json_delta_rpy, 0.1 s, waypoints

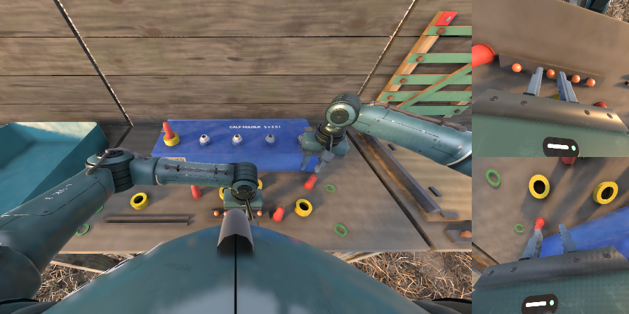R 429 -245 152, 0 0 -100, 20 98 0, 34. L 328 -20 31, 1 1 -100, -1 100 1, 30. Base. Head 0 48. Camera 108 0 555, 67 0 -74, 0 -100 0

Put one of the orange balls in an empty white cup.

{"right": {"position": {"x": 0.0, "y": 0.1, "z": 0.0}, "rotation": {"roll": -0.1, "pitch": -0.2, "yaw": 0.0}}, "left": {"position": {"x": 0.0, "y": 0.0, "z": -4.4}, "rotation": {"roll": -0.6, "pitch": 0.0, "yaw": 0.2}}, "base": {"forward": -0.7, "left": 0.1, "turn_left": 0.0}, "head": {"pan": 0.0, "tilt": -0.1}}
